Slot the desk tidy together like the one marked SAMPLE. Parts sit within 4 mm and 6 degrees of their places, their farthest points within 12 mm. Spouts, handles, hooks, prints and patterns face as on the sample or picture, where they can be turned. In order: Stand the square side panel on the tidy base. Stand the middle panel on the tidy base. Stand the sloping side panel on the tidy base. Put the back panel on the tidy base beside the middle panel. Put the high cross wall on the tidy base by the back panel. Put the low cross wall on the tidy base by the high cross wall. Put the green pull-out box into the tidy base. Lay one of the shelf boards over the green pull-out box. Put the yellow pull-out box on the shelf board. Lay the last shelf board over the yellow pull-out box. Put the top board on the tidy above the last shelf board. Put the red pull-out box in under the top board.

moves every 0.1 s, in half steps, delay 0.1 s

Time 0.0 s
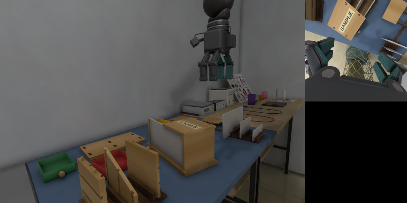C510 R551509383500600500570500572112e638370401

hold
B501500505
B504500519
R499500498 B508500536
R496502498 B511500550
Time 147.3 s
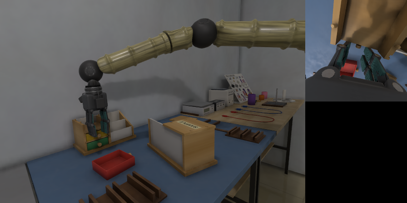C510 R443554409502600498574500568039e555463432

R527472475498502501500
R526466485493504504500
R528478503484508508500e536474568
R535490520473514513494e551484598
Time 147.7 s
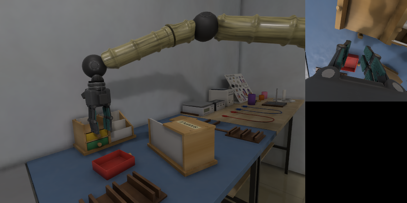C510 R448549404500600497574502567039e558454436

R552502538462522518500e576470620
R569504550453528524500e594456630
R579506558455532523500e604458623
R584508562461534521500e608476618
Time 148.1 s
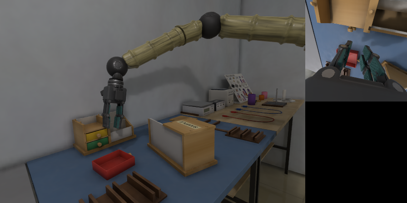C510 R459548411484595473581528551033e574447460

R585510563471536517500e611484609
R589510565480536513500
R589510565488536511500
R588512564496538508500
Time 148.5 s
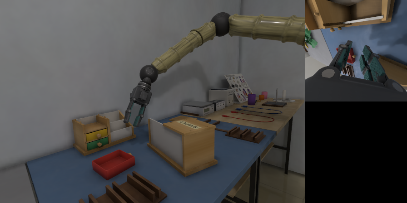C510 R480551427459582460585550516033e601438485

R587514562503540505500
R587514562509540503500
R582512561514538503500
R576508560517536503500
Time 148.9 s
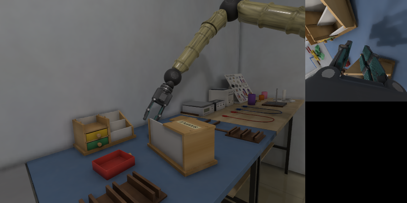C510 R499554440445580477584554492033e605413472

R575510563518538502500e453408365
R580512567521542503500e446432361
R585512570524544503500e435452356
R587510569525544505500
